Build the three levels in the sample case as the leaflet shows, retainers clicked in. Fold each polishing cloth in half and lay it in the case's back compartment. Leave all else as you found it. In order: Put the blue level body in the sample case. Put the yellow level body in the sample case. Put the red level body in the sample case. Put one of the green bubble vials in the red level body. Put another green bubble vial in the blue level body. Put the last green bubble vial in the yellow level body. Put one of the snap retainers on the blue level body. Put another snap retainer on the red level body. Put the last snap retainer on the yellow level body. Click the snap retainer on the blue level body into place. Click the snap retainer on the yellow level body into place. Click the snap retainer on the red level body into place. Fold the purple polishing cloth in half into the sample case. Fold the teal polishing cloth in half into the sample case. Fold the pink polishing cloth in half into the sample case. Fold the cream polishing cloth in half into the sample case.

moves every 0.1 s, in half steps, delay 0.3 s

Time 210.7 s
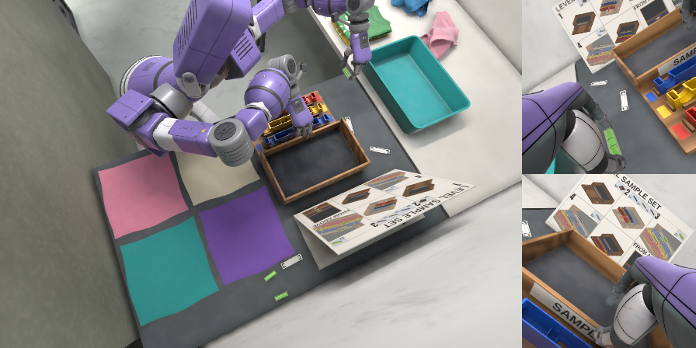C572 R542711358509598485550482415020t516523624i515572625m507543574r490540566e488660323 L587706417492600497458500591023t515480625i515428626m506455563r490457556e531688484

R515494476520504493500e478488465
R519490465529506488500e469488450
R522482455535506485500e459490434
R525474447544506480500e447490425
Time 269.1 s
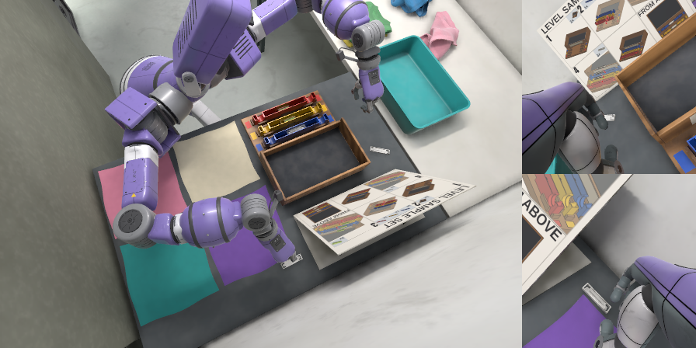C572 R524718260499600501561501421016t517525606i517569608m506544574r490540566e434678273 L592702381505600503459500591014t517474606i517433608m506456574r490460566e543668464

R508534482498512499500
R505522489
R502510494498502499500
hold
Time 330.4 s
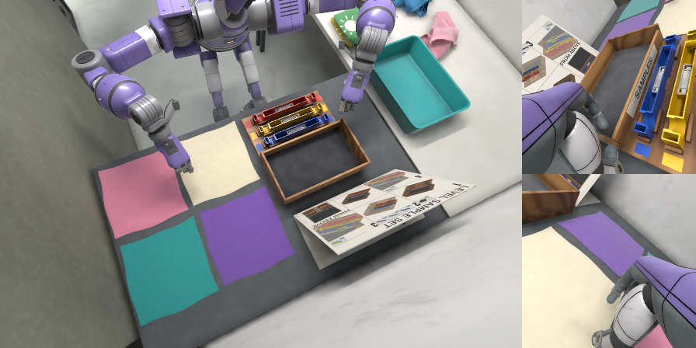C572 R445718330500600501554500416028t515517625i515576626m506544574r490540566e375686396 L579709383503600499529501596014t517474607i517433608m507456574r490460566e604675476

hold
hold
L493494512500498500500
L484488528500496500500
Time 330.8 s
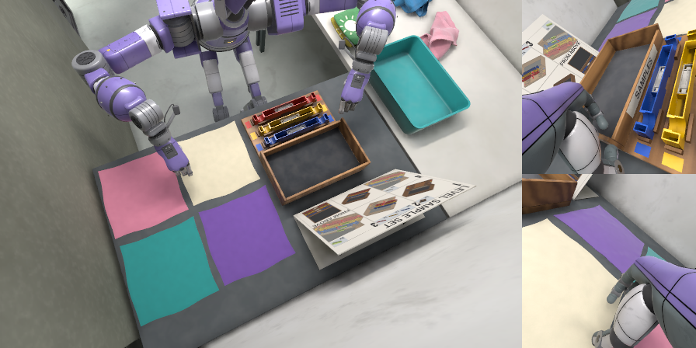C572 R444722329500600500554500416028t515517625i515576626m506544574r490540566e375688397 L579709383503600499529501596014t517474607i517433608m507456574r490460566e604675476

L473478547502492501500
L465472561501488503500
L459468574501486503500
L455466579501486503500
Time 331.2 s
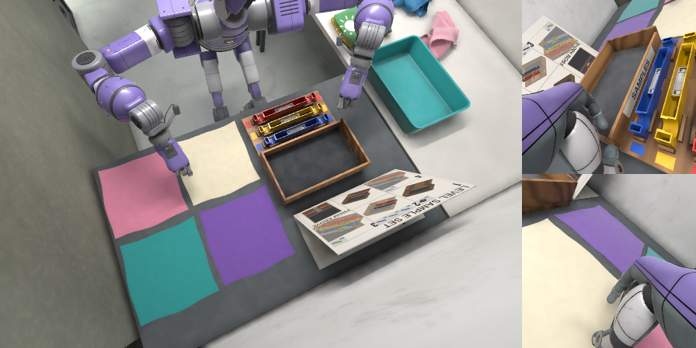C572 R444722329500600500554500416028t515517625i515576626m506544574r490540566e375688397 L576706388503600499526500597014t517474607i517433608m507456574r490460566e604677480

L455464579501486503500
L458468573501488503500
L465474561501490503500
L473480547503492503500
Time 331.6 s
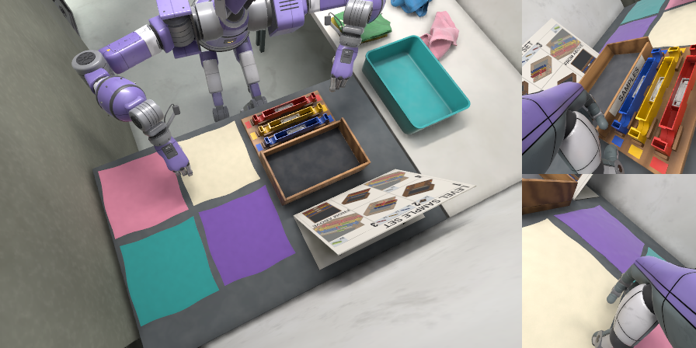C572 R444722329500600500554500416028t515517625i515576626m506544574r490540566e375688397 L567699403501600499516501599014t517474607i517433608m507456574r490460566e604681488

L484488528
hold
L500498500
hold
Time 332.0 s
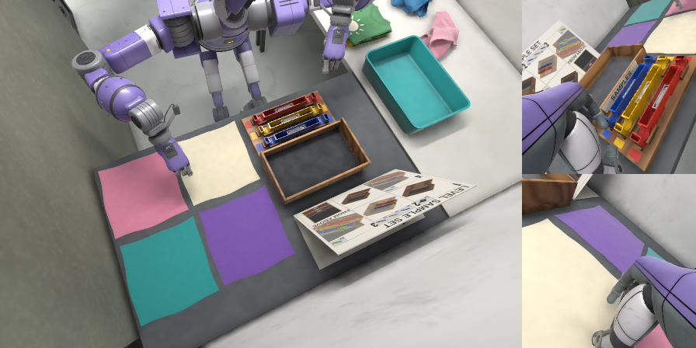C572 R444722329500600500554500416028t515517625i515576626m506544574r490540566e375688397 L562695414500600499510501600014t517474607i517433608m507456574r490460566e603683491

L500500500
hold
L502502501500498500500
L504500500
L506500501500496500500
L506502501499496502500
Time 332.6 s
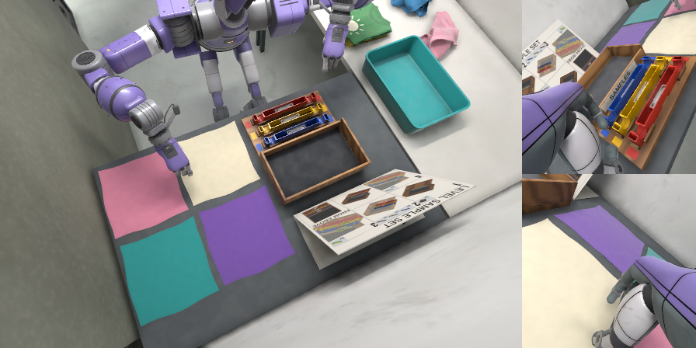C572 R444722329500600500554500416028t515517625i515576626m506544574r490540566e375688397 L562695414500600500510500600014t517474607i517433608m507456574r490460566e603683491

L508504501499494502500
L510504502499494502500
L510502502500492504500
L510504502499492506500
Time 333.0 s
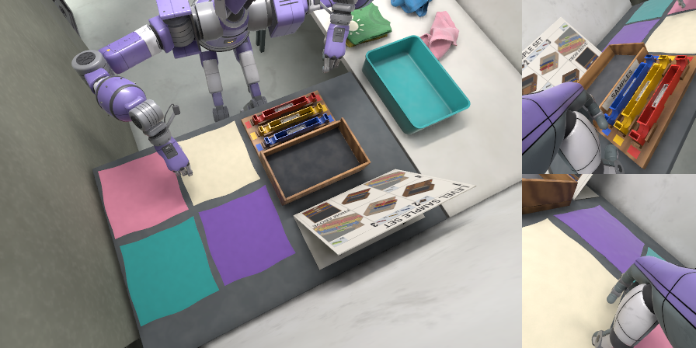C572 R444722329500600500554500416028t515517625i515576626m506544574r490540566e375688397 L563695414499600499507501600014t517474607i517433608m507456574r490460566e603684492

L509504499499492506500
L509506499498492504500
L509506499498492506500
L507508499499492506500e500514504
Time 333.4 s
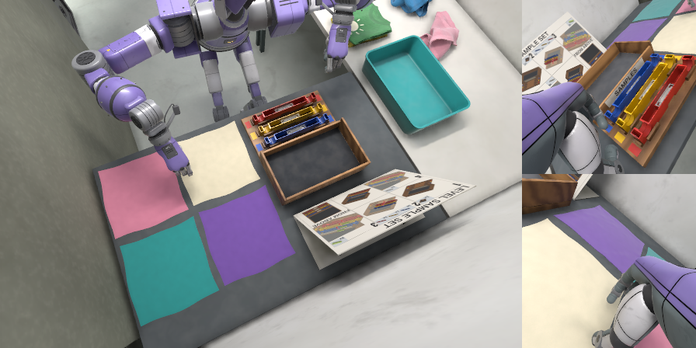C572 R444722329500600500554500416028t515517625i515576626m506544574r490540566e375688397 L564696414496600499502501600014t517474607i517433608m507456574r490460566e603686493

L504508495499492508500e501510503
L503506493499494508500e502510501
R500500500e501494503 L501506492499494508500e502506501
L498508490499496506500e501504498
